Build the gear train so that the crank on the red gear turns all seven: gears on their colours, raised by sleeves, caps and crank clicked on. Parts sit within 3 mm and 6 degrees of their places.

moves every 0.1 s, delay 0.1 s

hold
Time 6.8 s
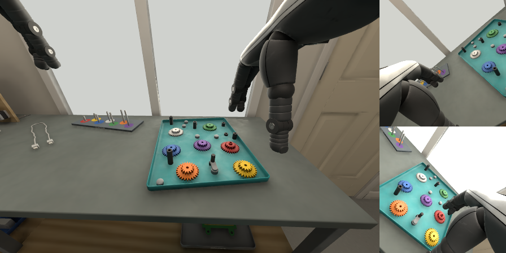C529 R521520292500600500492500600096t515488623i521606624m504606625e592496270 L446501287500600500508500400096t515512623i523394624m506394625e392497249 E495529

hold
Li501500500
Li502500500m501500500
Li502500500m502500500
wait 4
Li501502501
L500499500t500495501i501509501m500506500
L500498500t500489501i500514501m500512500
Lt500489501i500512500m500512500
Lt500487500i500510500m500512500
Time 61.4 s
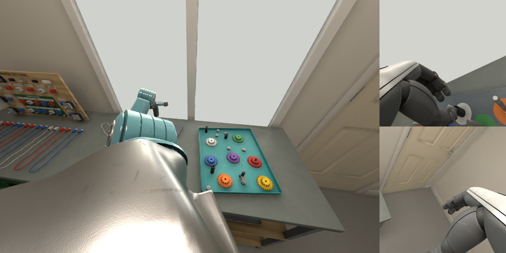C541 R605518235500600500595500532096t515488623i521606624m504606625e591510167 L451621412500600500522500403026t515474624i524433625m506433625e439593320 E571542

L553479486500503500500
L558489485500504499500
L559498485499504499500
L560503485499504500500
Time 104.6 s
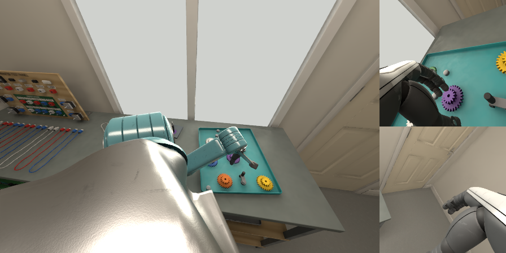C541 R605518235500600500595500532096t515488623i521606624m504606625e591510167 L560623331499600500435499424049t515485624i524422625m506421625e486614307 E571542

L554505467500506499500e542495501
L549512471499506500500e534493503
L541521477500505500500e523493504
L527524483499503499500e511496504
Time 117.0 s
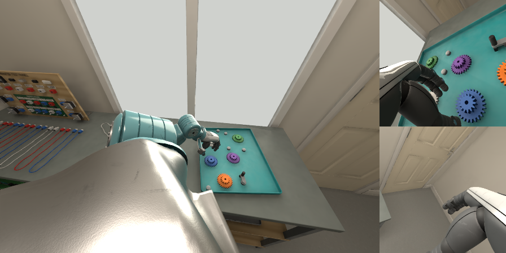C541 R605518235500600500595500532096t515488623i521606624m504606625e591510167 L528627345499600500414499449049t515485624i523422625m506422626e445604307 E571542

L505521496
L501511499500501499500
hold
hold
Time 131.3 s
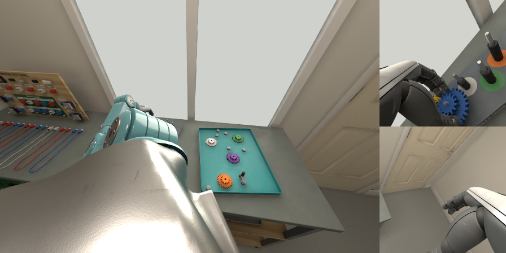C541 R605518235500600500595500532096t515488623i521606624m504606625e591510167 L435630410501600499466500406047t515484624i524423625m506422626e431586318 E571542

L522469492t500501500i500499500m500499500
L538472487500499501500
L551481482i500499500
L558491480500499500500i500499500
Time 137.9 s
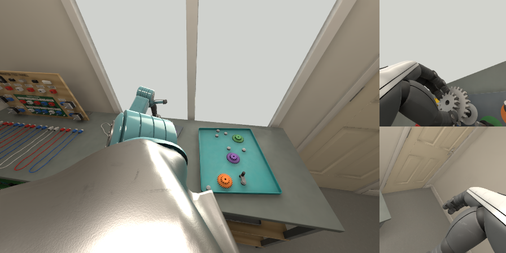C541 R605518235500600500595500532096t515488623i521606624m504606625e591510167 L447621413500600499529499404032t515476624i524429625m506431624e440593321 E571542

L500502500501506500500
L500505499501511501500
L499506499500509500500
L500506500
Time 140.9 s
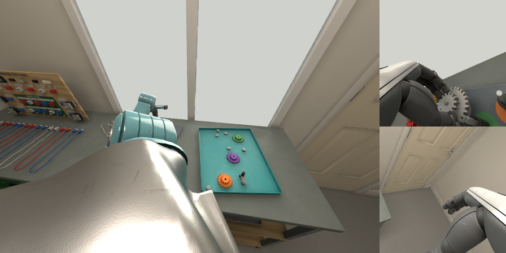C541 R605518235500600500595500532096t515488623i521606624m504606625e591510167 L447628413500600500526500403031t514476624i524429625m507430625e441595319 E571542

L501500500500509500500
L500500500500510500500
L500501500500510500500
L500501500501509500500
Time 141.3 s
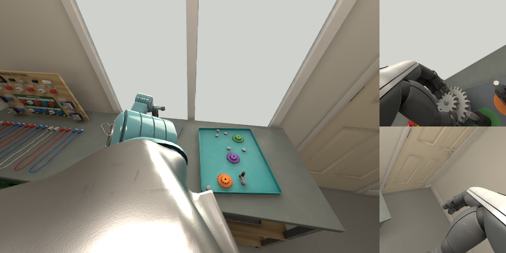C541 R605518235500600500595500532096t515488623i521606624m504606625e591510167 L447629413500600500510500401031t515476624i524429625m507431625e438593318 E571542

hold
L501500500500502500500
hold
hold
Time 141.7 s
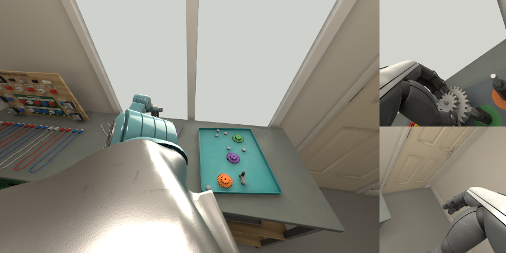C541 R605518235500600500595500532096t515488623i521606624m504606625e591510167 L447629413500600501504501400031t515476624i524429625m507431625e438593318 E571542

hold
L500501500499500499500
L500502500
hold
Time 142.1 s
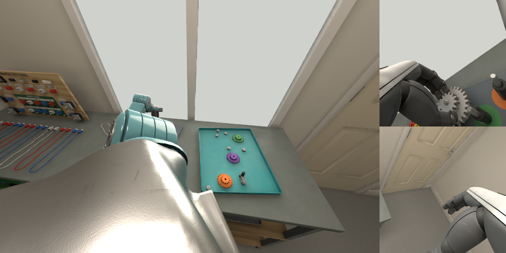C541 R605518235500600500595500532096t515488623i521606624m504606625e591510167 L447629413500600500504500400031t515476624i524429625m507431625e438593318 E571542

hold
hold
L501500500t501493499i500504500m500502500
L501499500t501500500i500501500m500501500
Lt500501500i500499500m500499500
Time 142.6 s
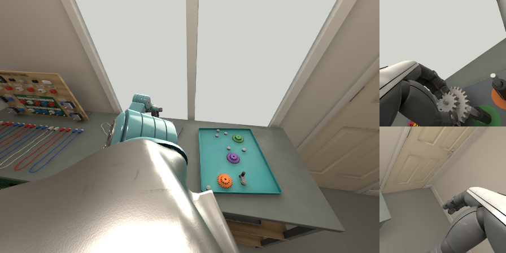C541 R605518235500600500595500532096t515488623i521606624m504606625e591510167 L447629413500600500504500400032t515477624i524429625m507430625e438593318 E571542

Lt500502500i500499500m500498500
Lt500502500i500498500m500498500
L500499500t500502500i500497500m500497500
L500499500t501505500i500495500m500493500
hold
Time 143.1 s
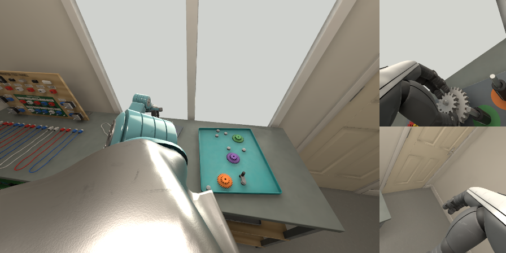C541 R605518235500600500595500532096t515488623i521606624m504606625e591510167 L447629413500600500504500400038t514479624i524426625m506428625e438593318 E571542

Lm500496500
hold
hold
L500499500
L500493500
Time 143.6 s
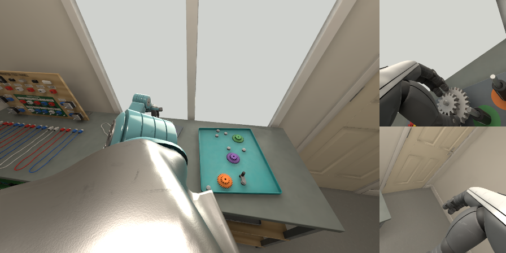C541 R605518235500600500595500532096t515488623i521606624m504606625e591510167 L447629413500600500504500400047t515484624i524422625m507422625e438593318 E571542

L502486499
L510475497
L520468495500501500500t500502500i500499500
L536471492500502501500
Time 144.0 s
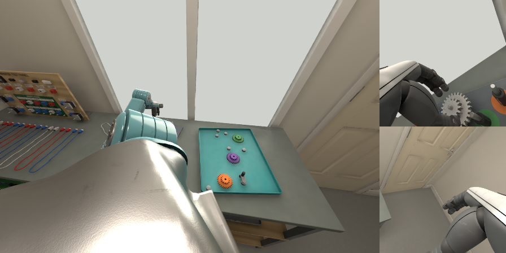C541 R605518235500600500595500532096t515488623i521606624m504606625e591510167 L450621412501600500504500400047t515484624i524422625m507422625e437592319 E571542

L550481489
L559492487500502500500
L561500486500503499500
L561505486499503499500e516506509
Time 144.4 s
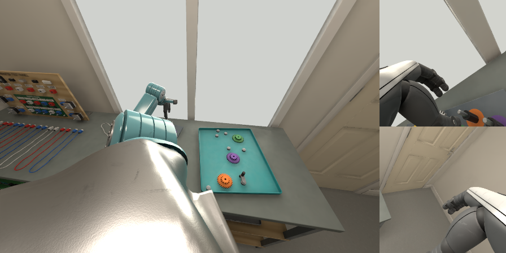C541 R605518235500600500595500532096t515488623i521606624m504606625e591510167 L471614407500600500501500400049t515485624i524422625m507422625e440592322 E571542

L560507486499503500500e517504512
L560508486500503500500
L561509486500503500500
L561509486500503499500
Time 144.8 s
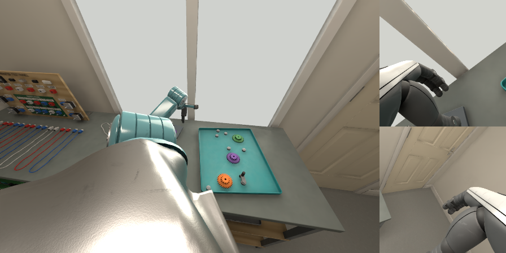C541 R605518235500600500595500532096t515488623i521606624m504606625e591510167 L497617401499600500497500400049t515485624i524422625m507422625e448595327 E571542

L560508486500503499500
L560508486500503499500
L560508486500503500500
L560508486500503500500
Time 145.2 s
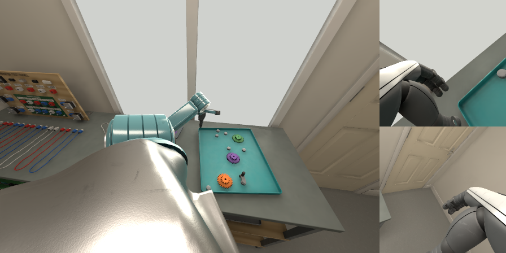C541 R605518235500600500595500532096t515488623i521606624m504606625e591510167 L526621395499600500492500400049t515485624i524422625m507422625e465597334 E571542

L560508486500503500500
L560509486499503499500
L560509486499503499500
L560509485500503499500
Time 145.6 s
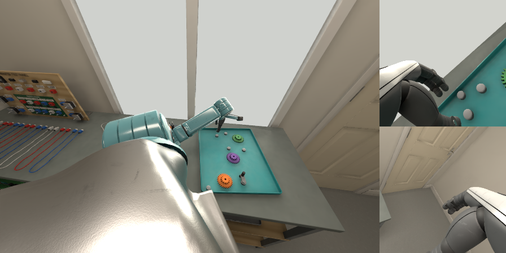C541 R605518235500600500595500532096t515488623i521606624m504606625e591510167 L551625389499600499488499401049t515485624i524422625m507422625e484598336 E571542

L559509485501503500500
L554512487500503500500
L544516490500502499500
L527518494
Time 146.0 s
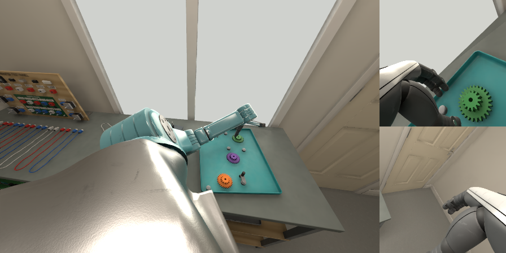C541 R605518235500600500595500532096t515488623i521606624m504606625e591510167 L572629384499600500485499401049t515485624i524422625m507422625e500598334 E571542

L512516497
L503509499
hold
hold
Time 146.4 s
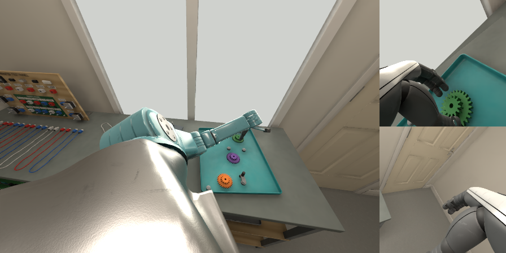C541 R605518235500600500595500532096t515488623i521606624m504606625e591510167 L577634383500600500484500401049t515485624i524422625m507422625e506598332 E571542

hold
L499504501500501500500
L499507501
L499509501
L500510500
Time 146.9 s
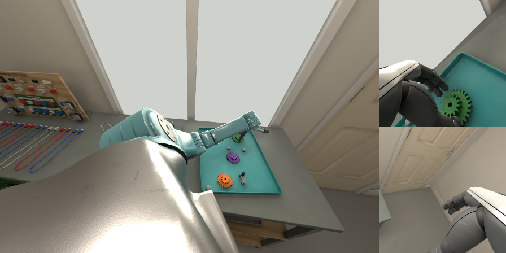C541 R605518235500600500595500532096t515488623i521606624m504606625e591510167 L577636383500600500484500401049t515485624i524422625m507422625e505598331 E571542

hold
hold
Lm500499500
Lt500494500i500506500m500506500
Lt500488500i500511500m500511500
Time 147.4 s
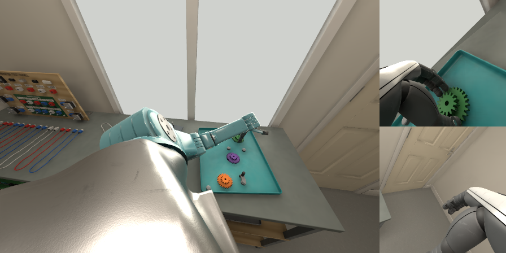C541 R605518235500600500595500532096t515488623i521606624m504606625e591510167 L577638383500600500484500401049t515485624i524422625m507422625e505599331 E571542

Lt500488500i500512500m500512500
L500501500t500501500i499500500m500505500
L500501500t500498499i499500499m500501499
Lt501490498i499503499m500503498
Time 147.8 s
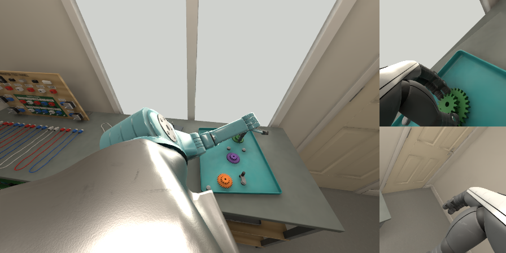C541 R605518235500600500595500532096t515488623i521606624m504606625e591510167 L577638383500600500484500401036t515481625i524429626m507430626e505599331 E571542

Lt501483497i499507499m500505498
Li499507499
Lt501485497i499508498m499508498
Lm499509497
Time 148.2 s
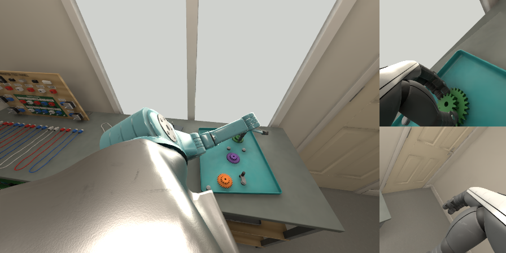C541 R605518235500600500595500532096t515488623i521606624m504606625e591510167 L577638383500600500484500401032t515477624i523431625m507429625e505599331 E571542

hold
Lt501485497
hold
L499497500
L498490500e497497505
L489483502
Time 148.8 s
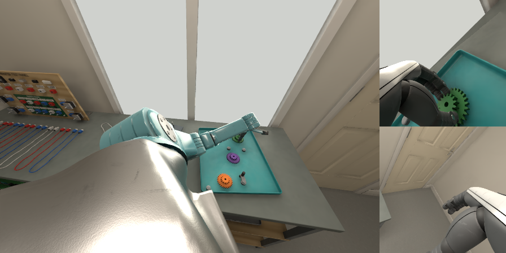C541 R605518235500600500595500532096t515488623i521606624m504606625e591510167 L576638383500600500484500401032t515477624i523432625m506430625e505599331 E571542

L475477505
L458477508
L447481509500499500500
L440485510
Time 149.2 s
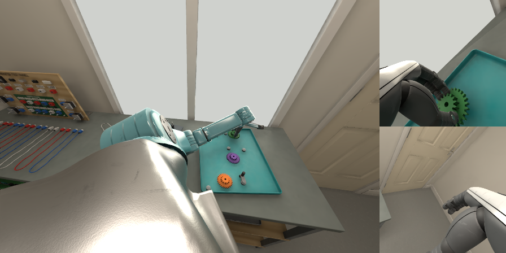C541 R605518235500600500595500532096t515488623i521606624m504606625e591510167 L566630385500600500484500401032t515477624i523432625m506430625e495598335 E571542

L438487511
L439488511500499500500
L439488511
L439488511499498501500
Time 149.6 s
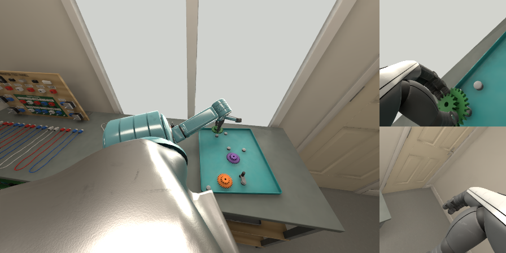C541 R605518235500600500595500532096t515488623i521606624m504606625e591510167 L538623390501600500485501401032t515477624i523432625m506430625e468597335 E571542

L439488511
L439488510
L438488510500499500500
L438488511e466493482
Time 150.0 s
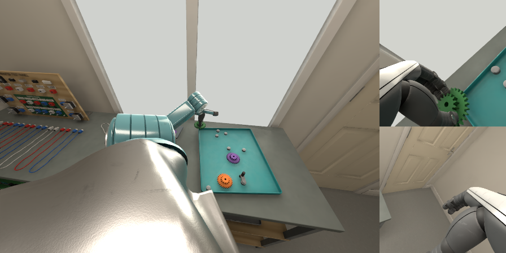C541 R605518235500600500595500532096t515488623i521606624m504606625e591510167 L515618394500600500486500401032t515477624i523432625m506430625e455596331 E571542

L439488511500498501500e469492483
L439488511
L438489511t500485496i500506499m500508498
L438490511500499500500
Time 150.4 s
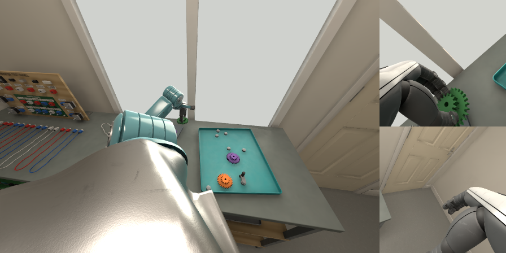C541 R605518235500600500595500532096t515488623i521606624m504606625e591510167 L489613398500600500488500401032t515477624i523432625m506430625e442593323 E571542

L438493511
L444501509
L455513508501499501500
L470520505
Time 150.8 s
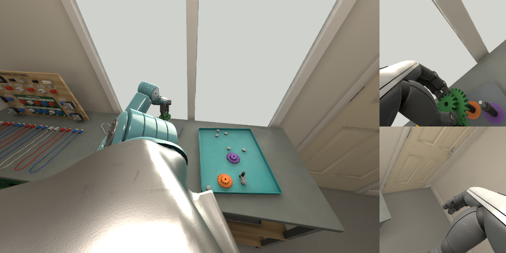C541 R605518235500600500595500532096t515488623i521606624m504606625e591510167 L464611402501600499489500401032t514477624i524432625m506429625e434590317 E571542

L486520502
L496514501
hold
hold
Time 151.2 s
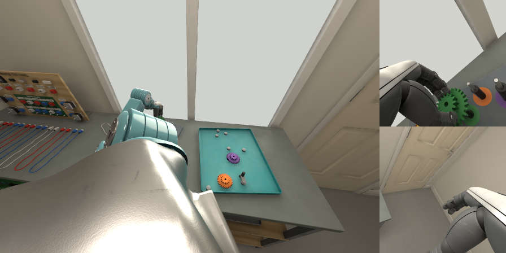C541 R605518235500600500595500532096t515488623i521606624m504606625e591510167 L455619404500600500489500401032t514477624i524432625m506429625e434592313 E571542

hold
hold
L501500500
L502502500500504500500
L502504500499507500500
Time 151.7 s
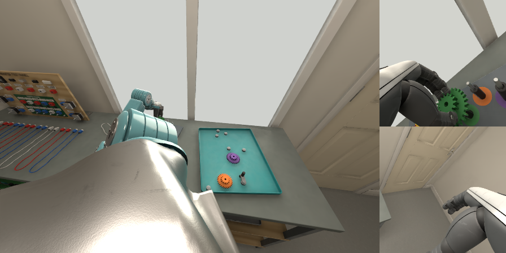C541 R605518235500600500595500532096t515488623i521606624m504606625e591510167 L456619404500600500489500401032t514477624i524432625m506429625e434592313 E571542

L501505500499506500500
L501505500t502486497i499507498
L500506499
L500506499
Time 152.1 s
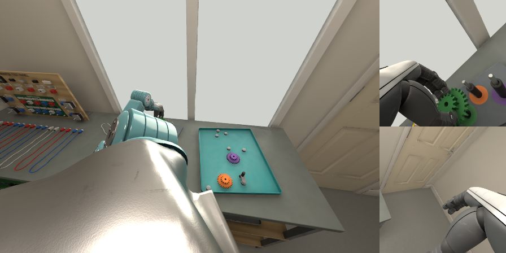C541 R605518235500600500595500532096t515488623i521606624m504606625e591510167 L456621404500600499482499402031t514477624i524432625m506430625e433591314 E571542

L500506499
L501506500
L501506500
L500506499
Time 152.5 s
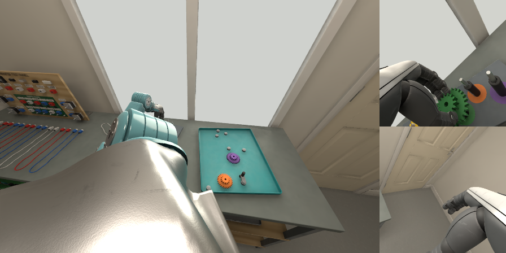C541 R605518235500600500595500532096t515488623i521606624m504606625e591510167 L456623404500600499482499402031t514477624i524432625m506430625e434592313 E571542

L500506499
L500506500
L500506500
L500506500
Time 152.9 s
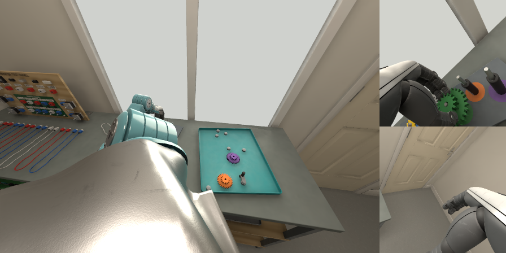C541 R605518235500600500595500532096t515488623i521606624m504606625e591510167 L456626404500600499482499402031t515477624i524432625m506430625e434593312 E571542

hold
hold
hold
Lt501493499i499503500m500504499
L500499500t500501500i500501500m500501500
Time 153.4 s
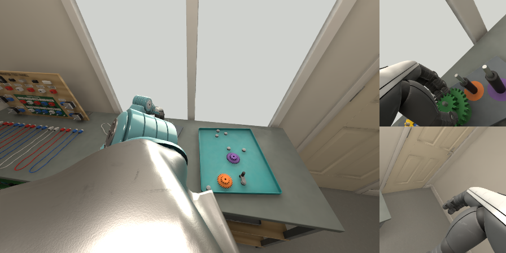C541 R605518235500600500595500532096t515488623i521606624m504606625e591510167 L456627404500600499482499402032t515477624i524432625m506430625e435594312 E571542

L500498500i500499500m500499500
Lt500501500i500498500m500498500
Lt500501500i500498500m500498500
Lt500502500i500497500m500497500
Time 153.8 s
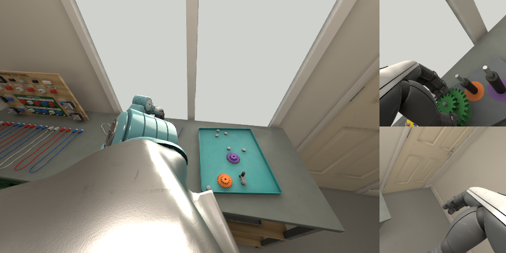C541 R605518235500600500595500532096t515488623i521606624m504606625e591510167 L456627404500600499482499402036t514479624i524430625m506427626e434593312 E571542

Lt500506500i500494500m500495500
Lt501504500i500494500
hold
Li500498500
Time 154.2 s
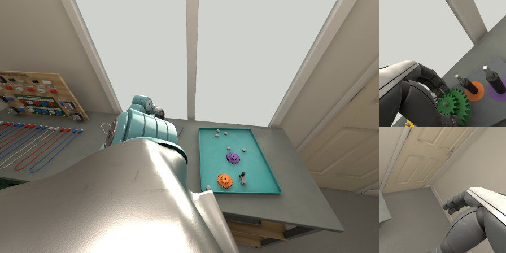C541 R605518235500600500595500532096t515488623i521606624m504606625e591510167 L456627404500600499482499402045t515484624i524424625m506423626e434593312 E571542

Li500499500
L500499500
L500493499
L502485498500501500500
L509477491500504500500
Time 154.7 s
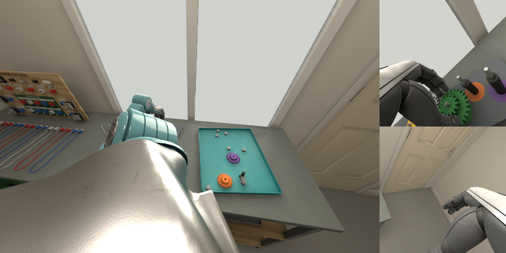C541 R605518235500600500595500532096t515488623i521606624m504606625e591510167 L456625403500600499482499402047t515484624i524423625m506422626e434593312 E571542

L517472483500508500500t500501500i500499500m500499499
L529478471500513500500
L538488462500518500500i500499500m500499500
L543498457500521500500
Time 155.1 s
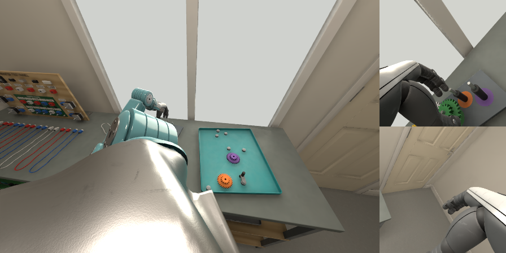C541 R605518235500600500595500532096t515488623i521606624m504606625e591510167 L466615395500600500468500405048t515484624i524422625m506421625e432591311 E571542

L544505455499523499500
L545508455499524499500
L545509456499524499500
L545510456500525500500
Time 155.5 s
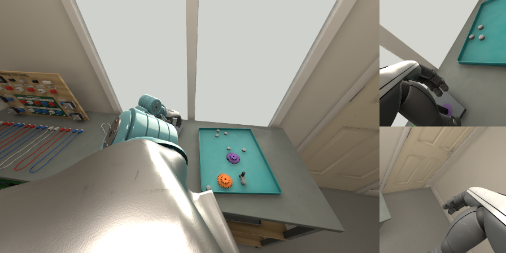C541 R605518235500600500595500532096t515488623i521606624m504606625e591510167 L484617376500600500439500421048t515485624i524422625m506421625e431593303 E571542

L545510456500525500500
L545509456499526499500
L545509456499526499500
L545509456499525499500
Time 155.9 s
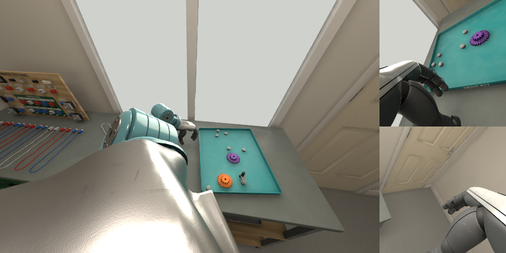C541 R605518235500600500595500532096t515488623i521606624m504606625e591510167 L503621357500600500415500448048t515485624i524422625m506421625e431595301 E571542

L545509456500525499500
L544509456500524499500
L544508456500524500500
L545509456499523500500
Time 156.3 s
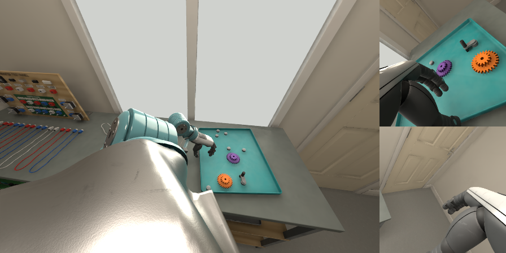C541 R605518235500600500595500532096t515488623i521606624m504606625e591510167 L521624339500600500402500481048t515485624i524422625m506421625e435597306 E571542

L544510457499521499500e531514521
L539513462499518499500e531515513
L533516468500514500500
L521517480500509500500
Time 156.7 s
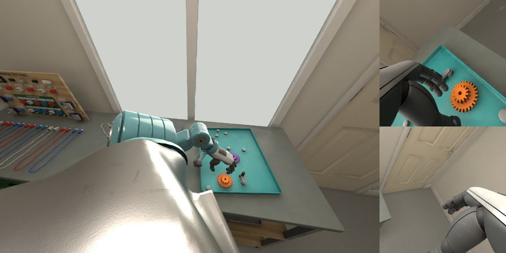C541 R605518235500600500595500532096t515488623i521606624m504606625e591510167 L539629322500600500400500510048t515485624i524422625m506421625e446602314 E571542

L510516491
L503510498499501499500
hold
hold
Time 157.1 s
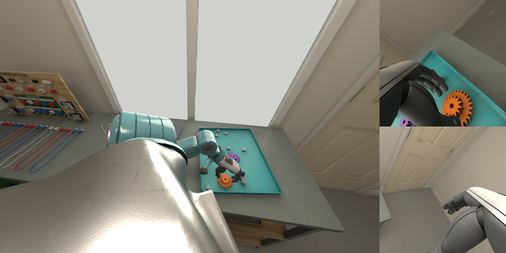C541 R605518235500600500595500532096t515488623i521606624m504606625e591510167 L543635318500600500401500516048t515485624i524422625m506421625e451604314 E571542

hold
L500503500
L500507500501500500500
L500509500
L500510500
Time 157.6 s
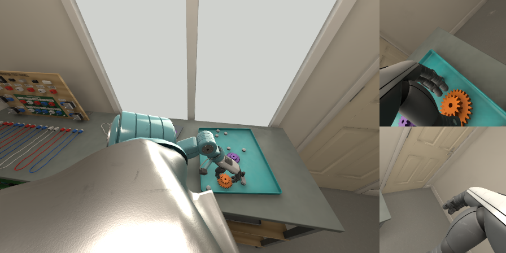C541 R605518235500600500595500532096t515488623i521606624m504606625e591510167 L543636318500600500401500516048t515485624i524422625m506421625e451604314 E571542

hold
L500502500
hold
Lt500495500i500506500m500506500
Lt500489500i500511500m500511500
